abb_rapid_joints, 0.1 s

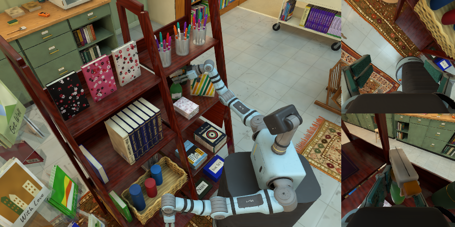R joints 69 63 75 55 -89 -9, 496 -581 1091, 87 -13 -47, -14 -99 0, 31. L joints 68 0 46 0 -114 0, 552 211 790, 0 0 -100, 0 -100 0, 120. Torso joints 161. Camera 498 671 2076, 3 -69 -72, -100 1 -4
T_ROB_R: MoveAbsJ [68.7,62.8,75.3,54.8,-88.6,-8.9], vmax, fine, tool0;
T_ROB_R: g_MoveTo 31.4;
T_ROB_L: MoveAbsJ [68.3,0.0,46.2,0.0,-114.4,0.1], vmax, fine, tool0;
T_ROB_L: g_MoveTo 120.0;
Set_torso [160.9];

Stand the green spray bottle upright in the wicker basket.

T_ROB_R: MoveAbsJ [69.1,62.9,76.2,55.4,-88.2,-8.1], vmax, fine, tool0;
T_ROB_R: g_MoveTo 15.1;
T_ROB_L: MoveAbsJ [68.1,0.1,46.6,0.1,-114.6,0.0], vmax, fine, tool0;
